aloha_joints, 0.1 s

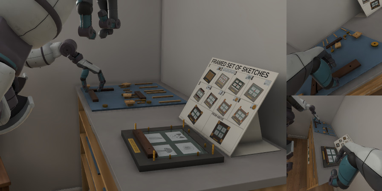R joints 142 97 -44 119 132 -104 -3, 342 -444 384, 0 0 -100, 71 71 0, 16, tips 24 32 133, 26 84 135, 8 55 93. L joints 147 104 -101 126 81 -65 16, 553 518 56, 0 0 -100, -99 12 0, 44, tips 22 -26 153, 30 -89 155, 6 -90 154. Torso joints 276. Base. Camera 167 -1109 427, 38 89 -24, 92 -39 0
[2.570, 1.818, -1.764, 2.195, 1.418, -1.130, 0.286, 0.37, 0.022, -0.026, 0.153, 0.030, -0.089, 0.155, 0.006, -0.090, 0.154, 2.471, 1.697, -0.776, 2.082, 2.305, -1.814, -0.051, 0.14, 0.024, 0.032, 0.133, 0.026, 0.084, 0.135, 0.008, 0.055, 0.093, 0.276, 0.000, 0.000, 0.000]

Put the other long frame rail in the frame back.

[2.565, 1.819, -1.767, 2.196, 1.413, -1.122, 0.286, 0.37, 0.022, -0.025, 0.153, 0.030, -0.089, 0.154, 0.006, -0.090, 0.154, 2.471, 1.697, -0.776, 2.082, 2.305, -1.814, -0.050, 0.14, 0.024, 0.032, 0.133, 0.026, 0.084, 0.135, 0.009, 0.055, 0.093, 0.276, 0.000, 0.000, 0.000]
